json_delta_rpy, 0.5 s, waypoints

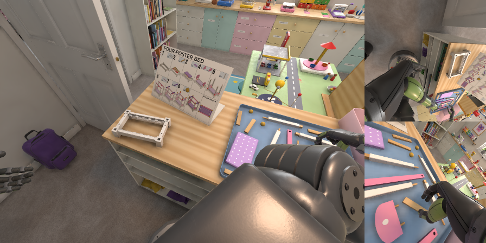R -23 -737 49, 0 1 -100, 92 -39 0, 30, tips 15 25 124, 24 70 125, 6 69 126, -10 40 66, -21 39 59. L 488 201 243, -22 -96 -18, -17 -14 98, 96, tips 15 12 123, 21 -106 124, 4 -106 125, -13 -107 122, -28 -104 102. Base. Head -37 49. Camera 81 -48 619, 52 -39 -76, -61 -80 0

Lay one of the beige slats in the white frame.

{"right": {"position": {"x": -6.2, "y": 2.3, "z": -31.0}, "rotation": {"roll": -0.4, "pitch": 0.3, "yaw": -0.1}, "thumb": {"thumb_x": 0.1, "thumb_y": -0.7, "thumb_z": -0.1}, "index": {"index_x": -0.1, "index_y": 0.5, "index_z": -0.1}, "middle": {"middle_x": 0.0, "middle_y": -0.1, "middle_z": 0.2}, "ring": {"ring_x": -0.1, "ring_y": 0.1, "ring_z": -0.5}, "little": {"little_x": -0.6, "little_y": 0.0, "little_z": -0.4}}, "left": {"position": {"x": 0.5, "y": -0.2, "z": -0.2}, "rotation": {"roll": 0.0, "pitch": 0.1, "yaw": 0.0}}, "base": {"forward": -0.1, "left": 0.0, "turn_left": 0.0}}
